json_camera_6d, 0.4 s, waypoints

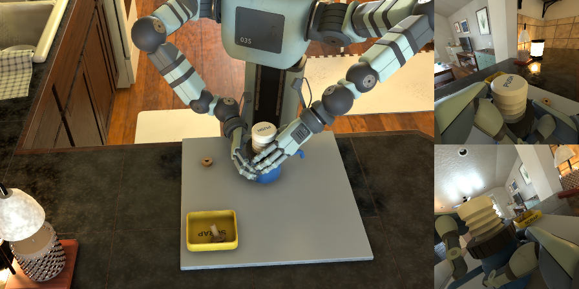R 115 40 1152, 81 49 -31, -57 57 -60, 73, tips 13 -3 105, 17 83 105, 3 82 106, -11 81 104. L 112 8 1121, -61 31 73, 44 -64 64, 81, tips 7 23 97, 18 -95 102, 3 -98 104, -12 -102 97. Base. Camera 1799, -3 -72 -69
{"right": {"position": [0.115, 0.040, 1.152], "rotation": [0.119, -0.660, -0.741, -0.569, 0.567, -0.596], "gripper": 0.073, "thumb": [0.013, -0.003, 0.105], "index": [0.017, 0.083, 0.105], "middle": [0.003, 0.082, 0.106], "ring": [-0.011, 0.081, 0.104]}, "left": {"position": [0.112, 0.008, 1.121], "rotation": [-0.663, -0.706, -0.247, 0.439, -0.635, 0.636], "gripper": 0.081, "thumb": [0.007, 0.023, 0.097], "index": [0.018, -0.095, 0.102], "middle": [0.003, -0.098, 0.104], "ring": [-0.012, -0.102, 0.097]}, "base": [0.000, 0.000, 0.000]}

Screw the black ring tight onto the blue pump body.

{"right": {"position": [0.114, 0.039, 1.152], "rotation": [0.119, -0.660, -0.742, -0.569, 0.567, -0.596], "gripper": 0.058, "thumb": [0.012, 0.025, 0.106], "index": [0.016, 0.070, 0.106], "middle": [0.005, 0.068, 0.106], "ring": [-0.010, 0.076, 0.104]}, "left": {"position": [0.113, 0.010, 1.121], "rotation": [-0.729, -0.388, -0.564, -0.189, -0.677, 0.711], "gripper": 0.081, "thumb": [0.007, 0.024, 0.097], "index": [0.018, -0.097, 0.101], "middle": [0.003, -0.099, 0.104], "ring": [-0.012, -0.101, 0.098]}, "base": [0.000, 0.000, 0.000]}
